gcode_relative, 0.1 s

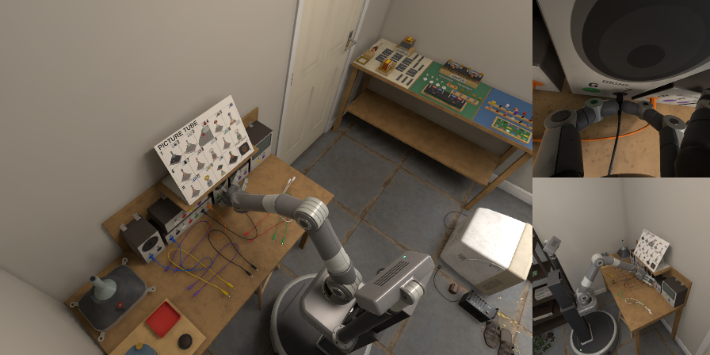R 787 -47 47, 64 -29 -71, -1 -93 37, 3, tips 0 -16 159, 30 126 155, 0 11 162, -30 124 158. Camera 117 593 1460, 33 -49 -81, -77 -63 7

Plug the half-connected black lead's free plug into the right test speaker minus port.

G91 G1 X-0.5 Y-0.3 Z-0.8 A0.0 B0.0 C0.0 S0.0
M100 (thumb) 0.0 -11.6 7.9
M100 (middle) 0.0 17.7 15.7
